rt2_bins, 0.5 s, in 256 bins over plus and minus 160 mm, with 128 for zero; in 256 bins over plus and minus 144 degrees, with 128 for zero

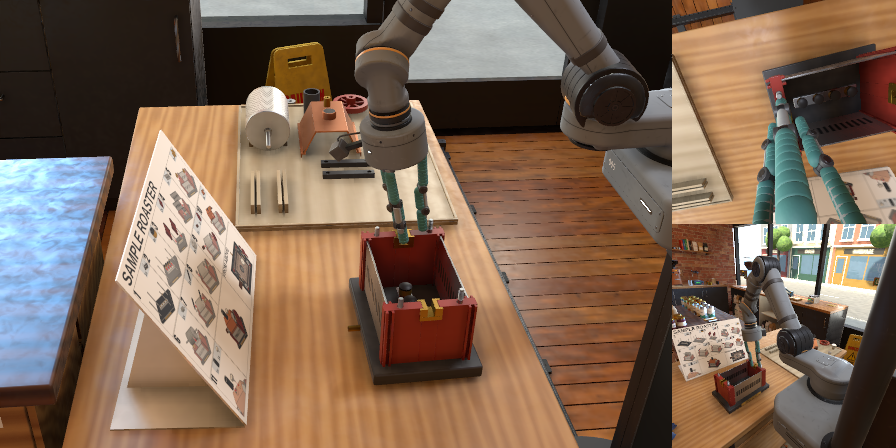R 490 -24 145, -19 -1 -98, -52 85 9, 34. Base. Camera 742 1085 877, -10 -83 -54, -99 11 2

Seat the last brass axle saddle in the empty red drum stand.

0 129 128 124 128 141 128 209 128 128 128
